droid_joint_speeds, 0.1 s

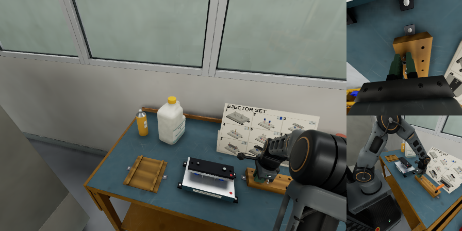R joints 18 27 110 0 43 78, 470 -130 59, 0 0 -100, 100 -9 0, 12. Torso joints 424. Base. Camera 26 181 687, 79 14 -59, 17 -99 0

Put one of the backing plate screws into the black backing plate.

[0.00, -0.22, -0.02, 0.00, 0.24, 0.00, 0.92, 0.001, 0.000, 0.000, 0.00]
